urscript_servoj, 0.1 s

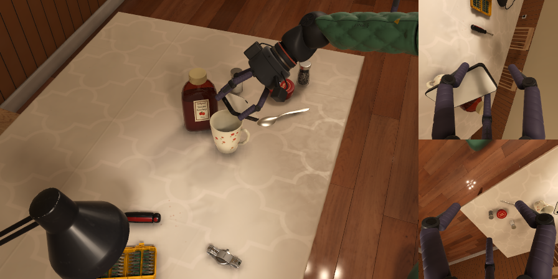R joints -9 16 16 75 -20 77 15, 553 -189 382, 0 0 -100, 0 100 0, 102. L joints -14 65 2 50 -80 53 23, 852 136 261, 64 47 -60, 22 64 74, 79. Torso joints 203. Camera 566 884 973, 29 -63 -72, -93 -37 -5
servoj([-0.1605, 0.2794, 0.2810, 1.3142, -0.3553, 1.3375, 0.2546]) # right
rq_move(0) # right
servoj([-0.2460, 1.1377, 0.0370, 0.8747, -1.3938, 0.9264, 0.3938]) # left
rq_move(57) # left
set_torso([0.203])

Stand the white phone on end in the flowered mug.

servoj([-0.2567, 1.1948, 0.0225, 0.8066, -1.5216, 0.8514, 0.3226]) # left
rq_move(88) # left
